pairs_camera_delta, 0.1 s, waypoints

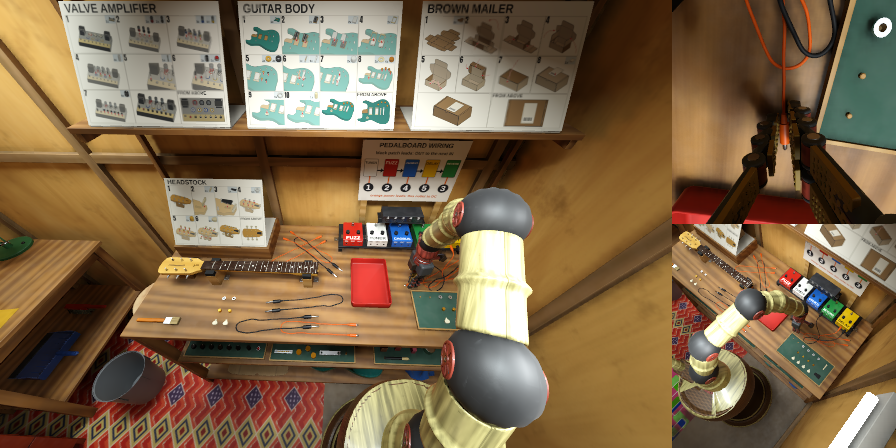R 329 253 992, 0 71 71, 18 70 -69, 9. Base. Camera 901, 0 -71 -71

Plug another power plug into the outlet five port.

position x=-7 y=-45 z=-29 rotation rx=-0.1 ry=+8.5 rz=+8.0 grip=-9 | base forward=+1 left=+0 turn_left=+0.0
